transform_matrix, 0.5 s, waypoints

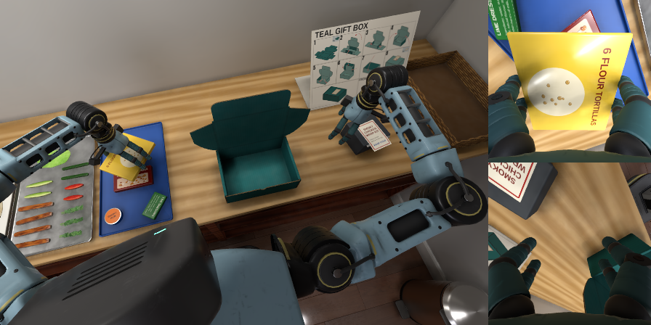R 431 -505 1021, 9 11 -99, -76 66 1, 90, tips 18 -53 131, 19 52 131, -19 53 131, -19 -53 131. L 527 214 974, 0 0 -100, 56 83 1, 112, tips 19 71 128, 19 -71 128, -19 -71 128, -19 71 128. Base. Camera 83 -100 1681, 41 -8 -91, -24 -97 -2
right matrix: -0.650 -0.755 0.085 0.431 -0.747 0.655 0.110 -0.505 -0.139 0.008 -0.990 1.021; gripper: 0.090; thumb: 0.018 -0.053 0.131; index: 0.019 0.052 0.131; middle: -0.019 0.053 0.131; ring: -0.019 -0.053 0.131
left matrix: -0.829 0.560 0.005 0.527 0.560 0.829 0.005 0.214 -0.001 0.006 -1.000 0.974; gripper: 0.112; thumb: 0.019 0.071 0.128; index: 0.019 -0.071 0.128; middle: -0.019 -0.071 0.128; ring: -0.019 0.071 0.128
base: 0.000 0.000 0.000

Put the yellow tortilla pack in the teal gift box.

right matrix: -0.650 -0.755 0.087 0.431 -0.747 0.656 0.110 -0.505 -0.140 0.007 -0.990 1.021; thumb: 0.018 -0.054 0.131; index: 0.019 0.053 0.131; middle: -0.019 0.052 0.131
left matrix: -0.984 0.178 0.006 0.476 0.178 0.984 0.003 0.201 -0.006 0.004 -1.000 0.979; gripper: 0.111; thumb: 0.019 0.056 0.133; index: 0.019 -0.048 0.135; middle: -0.019 -0.047 0.134; ring: -0.019 0.048 0.135
